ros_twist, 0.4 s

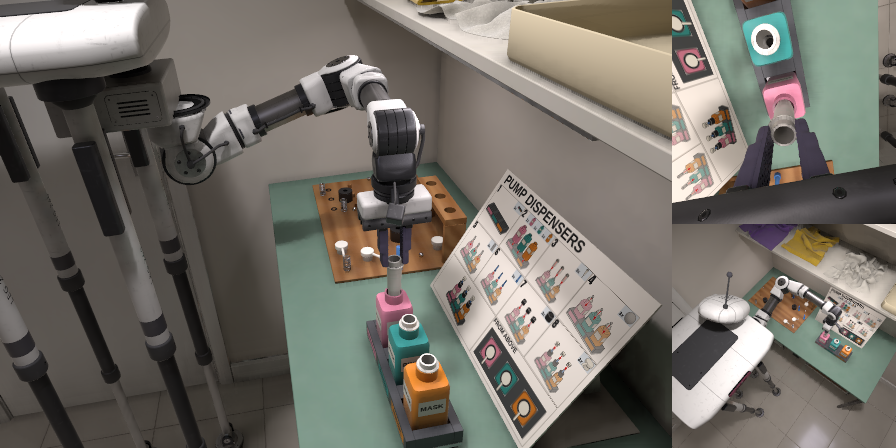R 590 -334 211, 0 0 -100, -100 1 0, 24. Base. Camera 406 -1012 703, 11 85 -52, 98 -17 -6

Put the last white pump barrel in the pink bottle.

twist: {linear: {x: -0.001, y: 0.001, z: -0.024}, angular: {x: 0.00, y: 0.00, z: 0.00}}
gripper: {position: 0.016}
cmd_vel: {linear: {x: 0.000, y: 0.000}, angular: {z: 0.000}}
